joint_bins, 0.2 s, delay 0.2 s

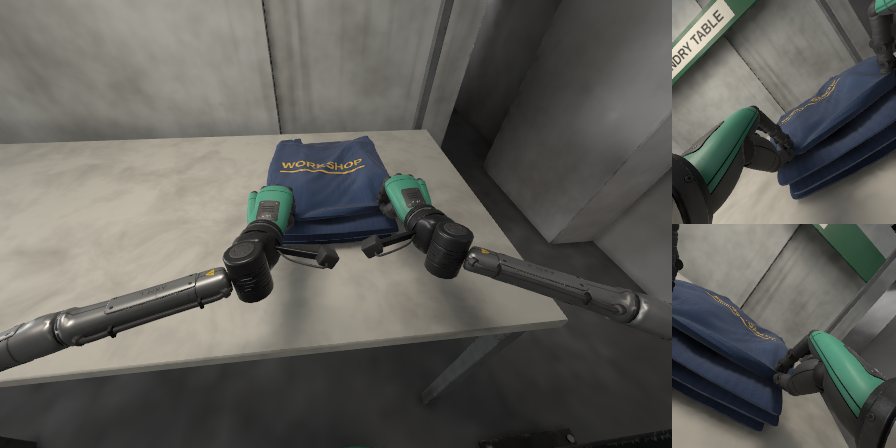R joints 49 59 -63 122 -15 -53 83, 578 -162 90, 64 5 -77, 77 7 64, 0, tips 16 36 125, 21 51 126, 9 52 127, -12 47 122, -28 49 109. L joints 61 40 -78 117 -17 -69 83, 568 40 86, 63 -7 -77, -77 8 -64, 0, tips 16 -37 125, 22 -51 126, 9 -52 126, -13 -48 122, -27 -49 109. Torso joints 211. Base. Head -6 36. Camera 158 -9 461, 70 -8 -71, -10 -99 2

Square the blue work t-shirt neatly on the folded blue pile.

127 129 128 131 127 126 129 0 128 128 128 128 128 128 128 128 128 128 128 128 128 128 128 127 129 128 130 127 127 128 0 128 128 128 128 128 128 128 128 128 128 128 128 128 128 128 128 128 128 128 128 128
